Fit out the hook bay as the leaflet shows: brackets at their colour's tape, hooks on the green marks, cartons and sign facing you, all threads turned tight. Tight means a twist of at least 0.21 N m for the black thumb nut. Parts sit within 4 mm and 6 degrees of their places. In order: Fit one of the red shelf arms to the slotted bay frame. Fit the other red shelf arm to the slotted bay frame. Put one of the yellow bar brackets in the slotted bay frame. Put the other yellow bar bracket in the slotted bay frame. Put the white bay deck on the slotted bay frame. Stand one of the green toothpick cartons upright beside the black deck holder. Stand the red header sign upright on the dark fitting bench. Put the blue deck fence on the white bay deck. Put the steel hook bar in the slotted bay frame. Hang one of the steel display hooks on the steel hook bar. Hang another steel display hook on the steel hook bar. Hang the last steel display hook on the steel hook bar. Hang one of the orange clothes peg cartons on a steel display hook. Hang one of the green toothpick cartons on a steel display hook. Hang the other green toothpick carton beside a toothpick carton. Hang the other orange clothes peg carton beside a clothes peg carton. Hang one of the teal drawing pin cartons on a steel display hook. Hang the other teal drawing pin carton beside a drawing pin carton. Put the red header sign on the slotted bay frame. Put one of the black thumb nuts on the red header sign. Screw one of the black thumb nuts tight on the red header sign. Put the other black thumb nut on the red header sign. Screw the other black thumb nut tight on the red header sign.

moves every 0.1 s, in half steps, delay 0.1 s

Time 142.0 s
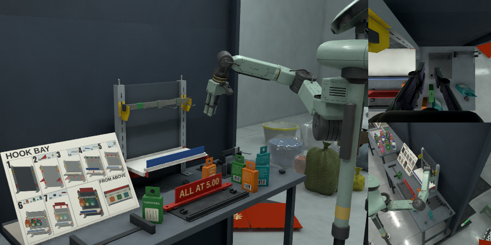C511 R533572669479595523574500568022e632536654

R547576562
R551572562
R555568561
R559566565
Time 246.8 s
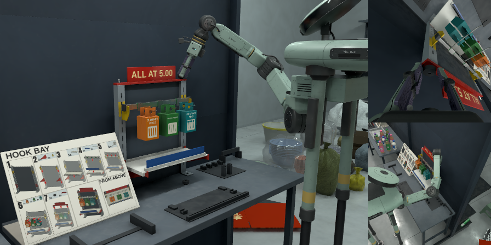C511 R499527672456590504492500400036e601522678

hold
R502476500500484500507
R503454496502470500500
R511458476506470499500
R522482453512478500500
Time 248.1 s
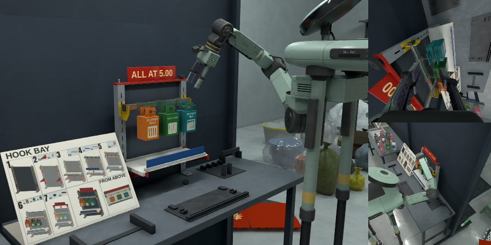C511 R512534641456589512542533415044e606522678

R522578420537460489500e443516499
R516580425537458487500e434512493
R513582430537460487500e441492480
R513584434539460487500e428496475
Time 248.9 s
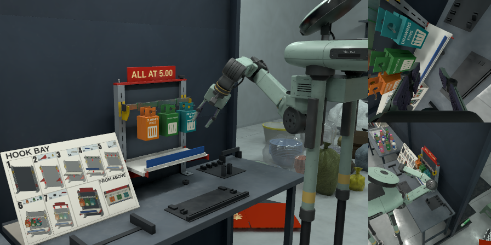C511 R519572608456582537584552485044e579522670

R494604469536464479500e411528451
R492608483536466479500
R490608501534466479500
R487604520532468480500
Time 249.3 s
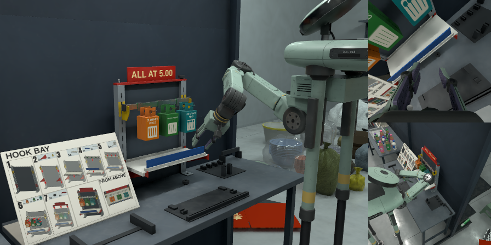C511 R518595602457576548590538521044e560527659

R481602541529472478500
R479594551528476480500
R478586561526478480500
R476578566522480483500
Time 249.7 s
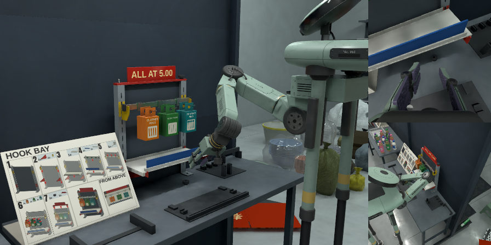C511 R514616609457571556587516546044e552533654

R479558555517486488500
R485536536509490493500
R490516519503496496500
hold
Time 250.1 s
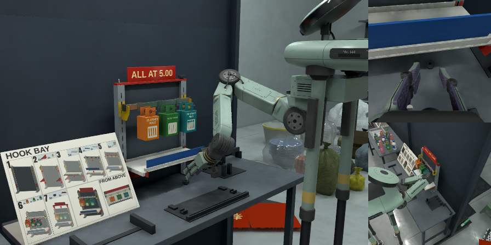C511 R510629620457567561582500558044e551537656

R500500502500500500500
hold
hold
hold
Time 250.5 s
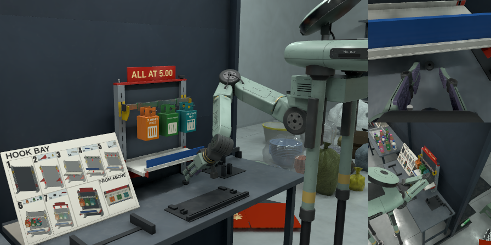C511 R510630621457567561581500558044e551537656

hold
R490514513
R480528529
R478534533498500502500
R480530529
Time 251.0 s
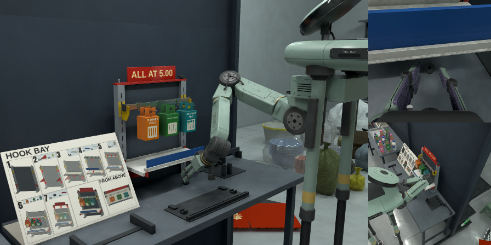C511 R508633624457567561582500558044e552538657

R485524522
R488518516500500500500
R493512509
hold
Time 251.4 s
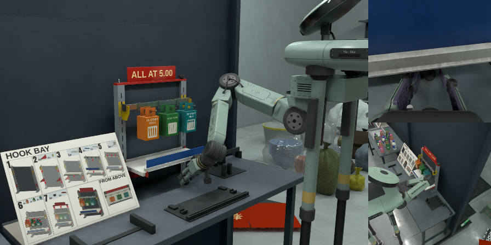C511 R504638629457567561582501558044e552541660

hold
hold
R500498500500500500481
hold
hold
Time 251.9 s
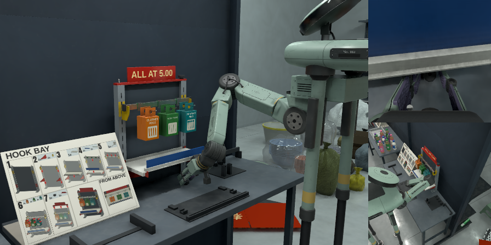C511 R504639629457567561582501558039e552542660

hold
hold
hold
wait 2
R506498483500496500500
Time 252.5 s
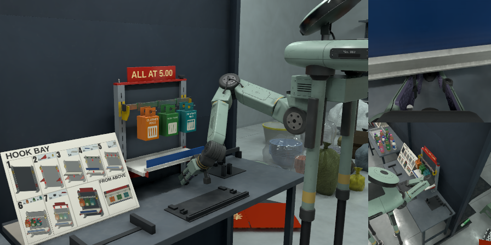C511 R504639629457567561582501558030e552542660

R512494466500492500500
R517494449500488500500
R518498441500486500500
R520500439500484500500
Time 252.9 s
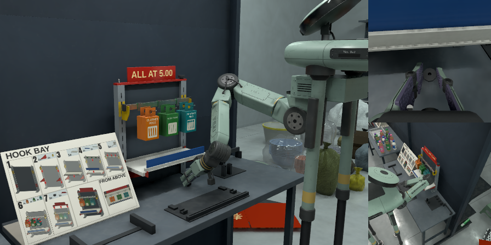C511 R506638621453567557578501563030e550542657

R520500439500484500500
R520500441500484500500e474516471
R517502447500486500500e476518475
R513506462500490500500
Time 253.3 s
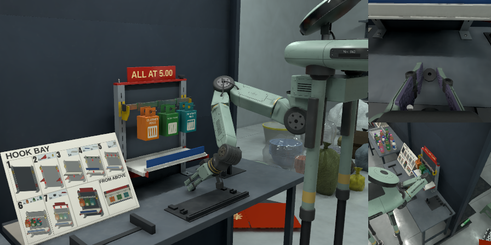C511 R511638608446567551570501572030e545544651

R507508475500494500500
hold
hold
hold
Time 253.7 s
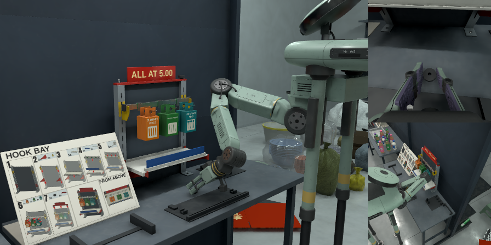C511 R512639604444566549567501575030e541546648

R500502500500500500513
hold
R500500500
hold
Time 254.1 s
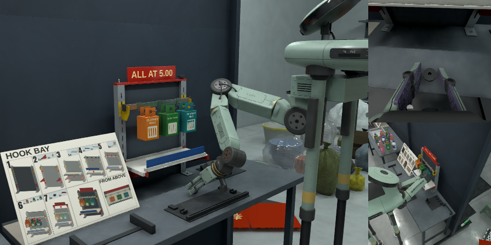C511 R512639604444567549567501575038e541546648

hold
hold
R503472496
R509442491
R510418485498502500500
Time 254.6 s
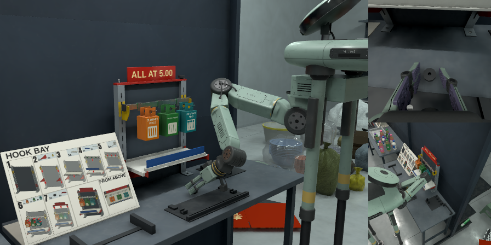C511 R512637604444567549567501574043e542545648

R507406477492506503500
R500402468475516509500
R487406459458528516500
R469418450446538517500
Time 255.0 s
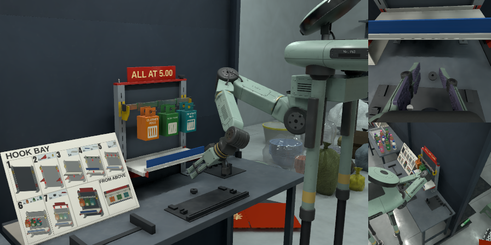C511 R514618599445569547570509571044e548533650

R452440444442544518500
R436466446440548516500
R431488455441546514500e486556514
R443500483447542511500
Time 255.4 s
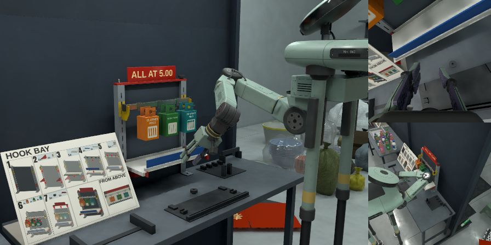C511 R505604587448579532584541535044e551536655

R459502511451542509500
R490504544448544507500
R516506562446548505500
R536516570444552501500
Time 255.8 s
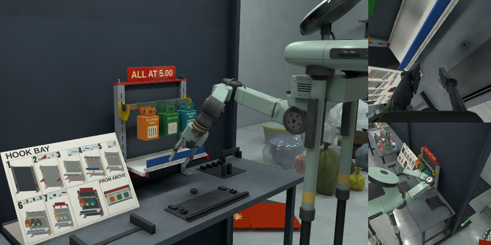C511 R497604589451586517585551488044e555547664

R547528564443552497500
R554546555443554495500
R556562545444556491500e612612554
R553574531450552488500e601614531
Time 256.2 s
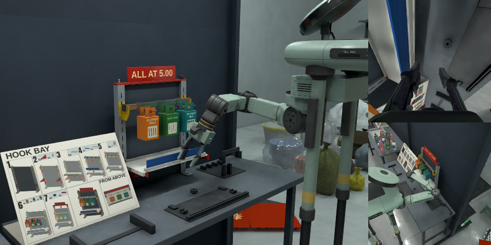C511 R506610603455589498570534438044e578565683

R551580521456546488500e597604517
R538564509468532490500
R523544503479520493500
R510522501491510495500
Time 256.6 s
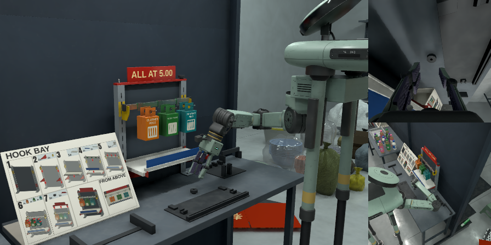C511 R516625608459590483547505412043e598586687

hold
R500500500500500500500
hold
hold
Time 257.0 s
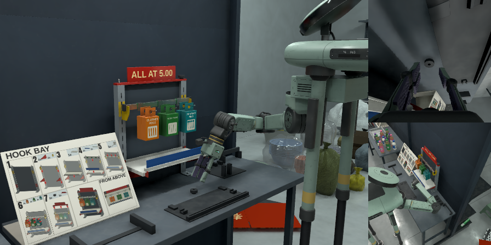C511 R517628608460590481543500410044e600589687

R496506503500492500500
R494512503500482498500
R490518501500474498500
R488524500502470500500
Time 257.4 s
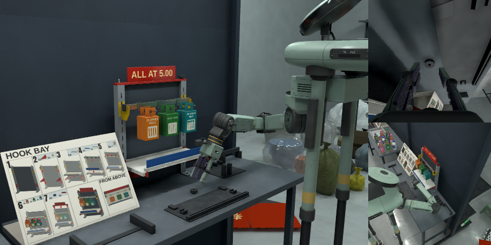C511 R517629608461590478548500412044e601590687

R485532496502476500500
R485536492500482500500
R487534492
R489528491
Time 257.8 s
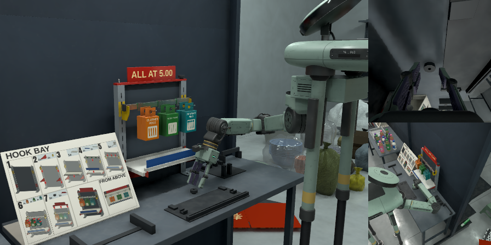C511 R514636607466590472563500422044e599591686

R493516495500500500500
hold
R500500500
hold
R500500500500500500477
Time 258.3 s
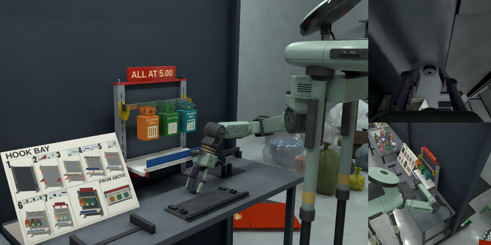C511 R512640606467590472564500423044e598593686

hold
hold
hold
hold
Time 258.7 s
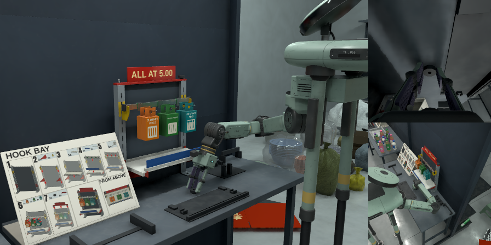C511 R512640606467590472564500423030e598593686

hold
hold
hold
R500472500
R500440500
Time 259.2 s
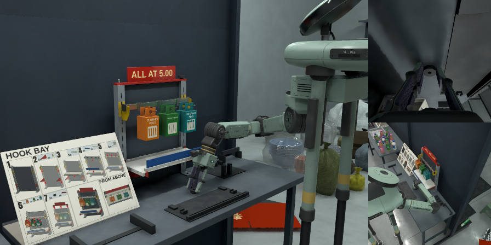C511 R512639606467590472564500423030e598593686

R500412500
R498398498500498500500
R496392497
R495390495500496498500e470446500
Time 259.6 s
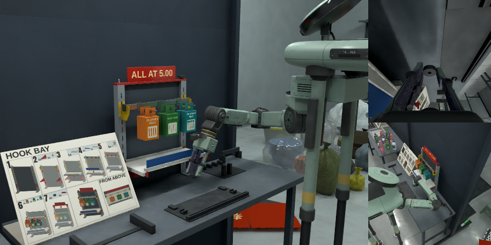C511 R512620606466590472564500424030e595584687

R493390493
R491392493500496500500
R491392493500496500500
R491388491500494500500
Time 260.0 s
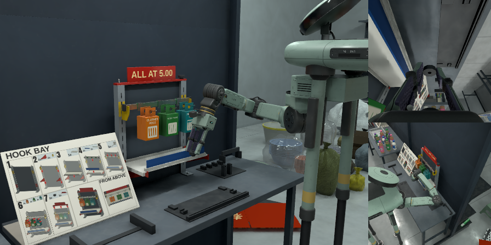C511 R511596605468590471567500425030e588571687

R490390489
R489392491498496500500
R485392494498496500500
R480392501500496500500e469444476
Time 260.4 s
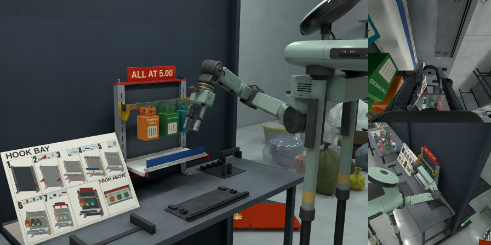C511 R509575603469590470569500427030e582557684

R469398510500496500500
R457404524500496500500
R441420540500496500500
R430434552500496502500
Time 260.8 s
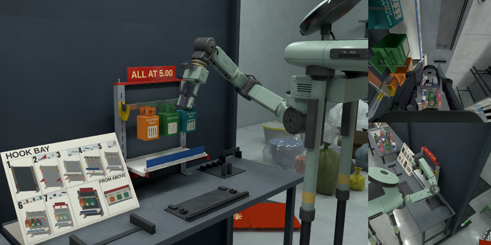C511 R501550606470590469571499430030e576545678

R425450558
R425460560500498502500
R438472549
R458484534
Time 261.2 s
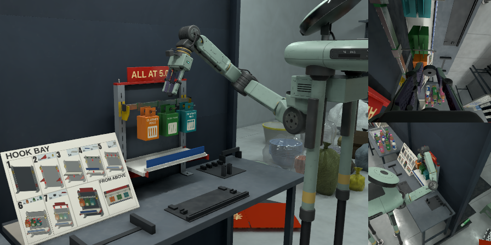C511 R488540617471590467573499432030e569539673

R478494517502502502500
hold
hold
hold
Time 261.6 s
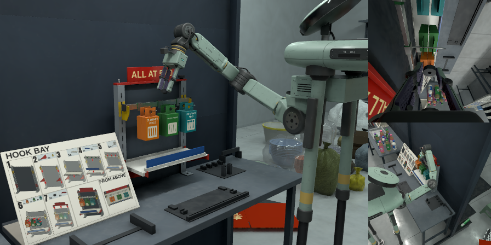C511 R482538621470590468573500432030e567537670

hold
R500500500 B500505500
B502512500
B504520501
B506528502
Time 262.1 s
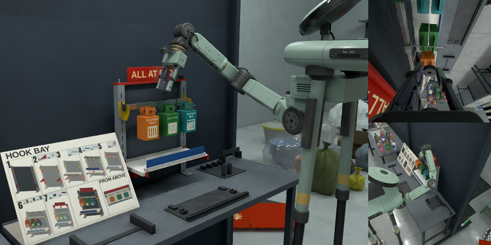C511 R481538620470590468573500431030e565537669

B507533502
B508537501
B508538501
B507537501
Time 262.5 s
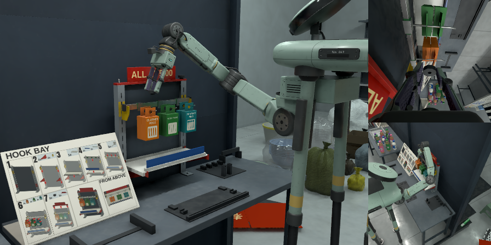C511 R468538612470590468573500432030e553537661

B507535502
B506530502
B505525501
B504517500
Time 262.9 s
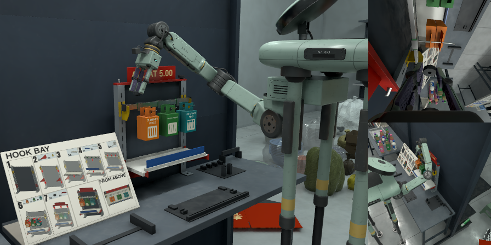C511 R455538603471590468573500432030e539537653

B502509500
hold
hold
hold
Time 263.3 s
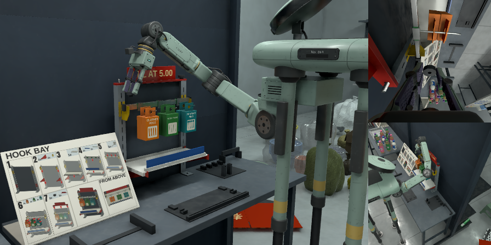C511 R451538600471590468573500432030e535537650

hold
hold
hold
R500496500
R496476499
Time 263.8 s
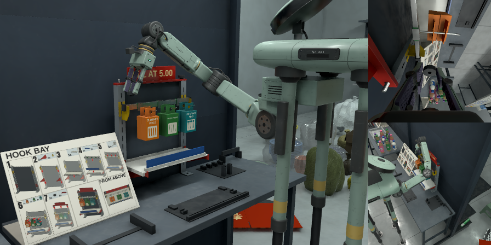C511 R451538600470590468573500432030e535537650

R490454499
R476436503
R461430511
R454436530
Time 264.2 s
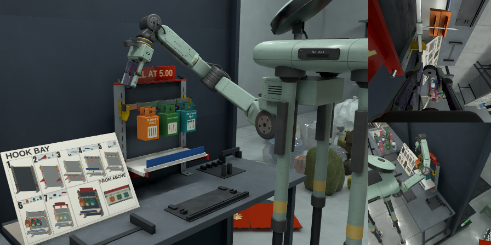C511 R448529600471590467574499432030e532531645

R454448550
R463470559500500502500
R473492556
R481510539
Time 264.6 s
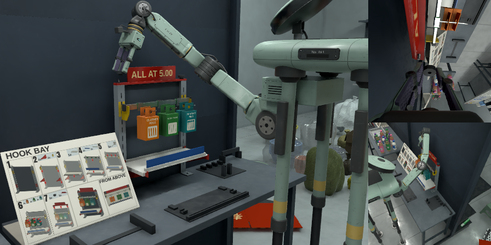C511 R440519608471590467574499433030e526522632

R489518522
R495516509
hold
R500500500
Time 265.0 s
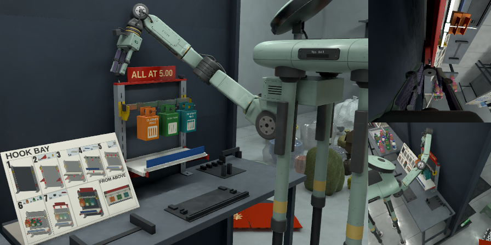C511 R437521615471590467574500432030e525523632

hold
hold
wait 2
R502508500
R502514500
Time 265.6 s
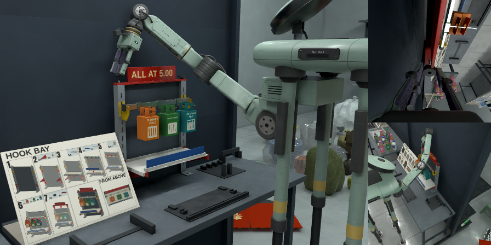C511 R437521615470590467574500432030e525523632

R500514500
R500512500
hold
hold
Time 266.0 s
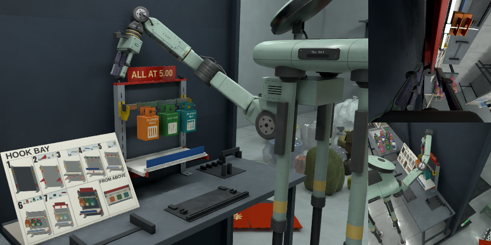C511 R437524615470590467574500432030e526525635

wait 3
R500500502
hold
hold
R500508502
R500514502
R500514502500506500500
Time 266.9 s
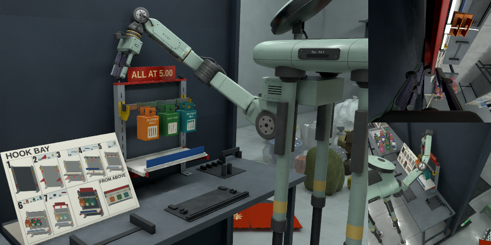C511 R437525615470590467574500433030e526525635

R500508500500512500500
R500504502502520500500
R500504502502528500500
R500504502500530500500
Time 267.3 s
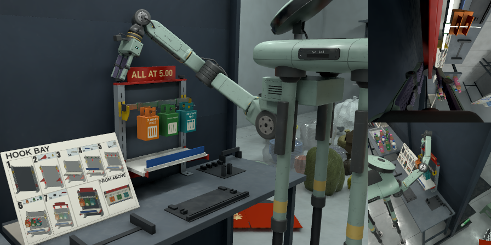C511 R437526615468590469570500428030e528527638

R500504502500528498500
R500504502502522498500
R500504502502516500500
hold
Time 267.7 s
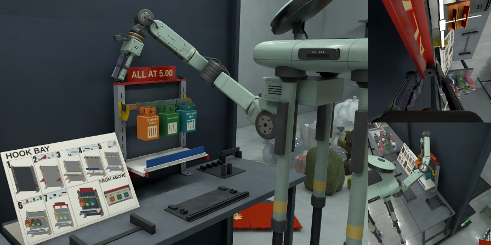C511 R437526614463590476554500416030e531526641

hold
hold
R498504502500502498510
R498504502500502498507
